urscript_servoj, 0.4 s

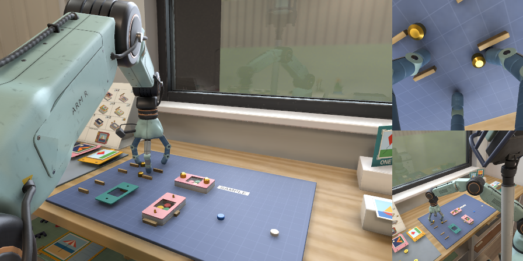R joints -43 46 61 -8 65 -2, 454 434 24, 0 0 -100, 67 75 0, 76, tips 0 -46 147, 40 23 146, -40 23 146. Torso joints 152. Base. Camera 6 -218 338, 69 68 -26, 70 -71 0
servoj([-0.7489, 0.8000, 1.0586, -0.1475, 1.1415, -0.0403])
rq_move(119)
set_thumb([0.000, -0.046, 0.147])
set_index([0.040, 0.023, 0.146])
set_middle([-0.040, 0.023, 0.146])
set_torso([0.152])
set_base([0.000, 0.000, 0.0000])

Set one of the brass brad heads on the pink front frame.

servoj([-0.7627, 0.7997, 1.0195, -0.1471, 1.1825, -0.0322])
